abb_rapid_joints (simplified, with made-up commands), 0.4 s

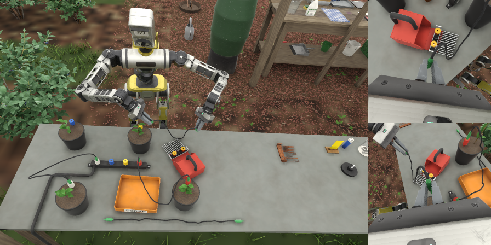R joints 80 27 -61 90 90 -70 -17, 524 16 287, 23 68 -70, 96 -27 6, 12. L joints 48 67 -39 104 87 -74 -31, 489 299 169, 37 -37 -85, -83 -54 -13, 12. Torso joints 419. Base. Camera 1372 25 1295, -63 13 -76, 10 99 9
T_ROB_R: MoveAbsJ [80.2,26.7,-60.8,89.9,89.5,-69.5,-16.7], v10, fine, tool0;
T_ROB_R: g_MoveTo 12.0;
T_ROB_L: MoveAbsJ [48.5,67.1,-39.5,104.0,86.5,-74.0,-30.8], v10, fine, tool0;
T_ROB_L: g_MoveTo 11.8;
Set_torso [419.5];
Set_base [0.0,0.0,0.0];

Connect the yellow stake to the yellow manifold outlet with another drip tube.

T_ROB_R: MoveAbsJ [72.0,32.3,-52.9,84.7,95.0,-60.8,-29.1], v200, fine, tool0;
T_ROB_R: g_MoveTo 0.4;
T_ROB_L: MoveAbsJ [48.3,62.8,-40.7,116.4,81.1,-64.0,-9.5], v300, fine, tool0;
T_ROB_L: g_MoveTo 0.2;
Set_base [0.3,0.0,0.0];
